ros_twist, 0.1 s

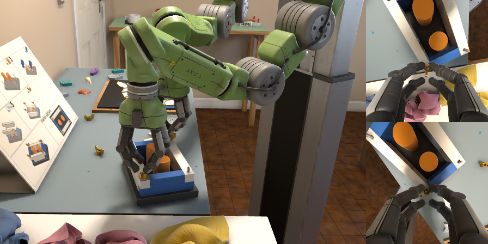R 435 49 96, 0 0 -100, 56 -83 0, 6, tips 18 -11 147, 18 11 147, -18 11 146, -18 -12 146. L 570 179 98, 0 0 -100, -73 68 0, 7, tips 18 12 146, 18 -11 147, -18 -11 146, -18 12 147. Base. Camera 874 805 500, -49 -77 -40, -85 52 3

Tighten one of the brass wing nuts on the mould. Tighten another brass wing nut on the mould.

right_twist: {linear: {x: 0.000, y: 0.000, z: 0.000}, angular: {x: 0.00, y: 0.00, z: 0.00}}
right_gripper: {position: 0.006}
right_thumb: {thumb_x: 0.000, thumb_y: 0.000, thumb_z: 0.000}
right_index: {index_x: 0.000, index_y: 0.000, index_z: 0.000}
right_middle: {middle_x: 0.000, middle_y: 0.000, middle_z: 0.000}
right_ring: {ring_x: 0.000, ring_y: 0.000, ring_z: 0.000}
left_twist: {linear: {x: 0.002, y: 0.000, z: -0.004}, angular: {x: 0.00, y: 0.00, z: 2.21}}
left_gripper: {position: 0.007}
left_thumb: {thumb_x: 0.000, thumb_y: 0.000, thumb_z: 0.000}
left_index: {index_x: 0.000, index_y: 0.000, index_z: 0.000}
left_middle: {middle_x: 0.000, middle_y: 0.000, middle_z: 0.000}
left_ring: {ring_x: 0.000, ring_y: 0.000, ring_z: 0.000}
cmd_vel: {linear: {x: 0.000, y: 0.000}, angular: {z: 0.00}}
